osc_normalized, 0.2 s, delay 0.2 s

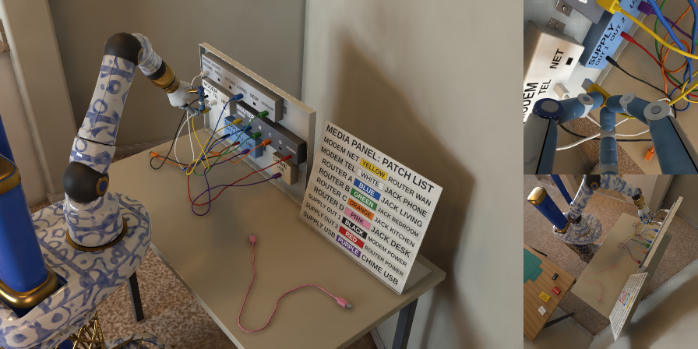R 640 184 992, 55 -16 -82, -81 15 -57, 5, tips 0 -19 146, 6 0 143, -7 0 142. Base. Camera -569 -1078 2030, 62 50 -60, 63 -78 0

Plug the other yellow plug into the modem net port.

[0.074, -0.015, -0.039, 0.006, -0.012, -0.016, 0.93, 0.000, 0.000, 0.000, 0.000, 0.000, 0.000, 0.000, 0.000, 0.000, 0.000, 0.000, 0.000]
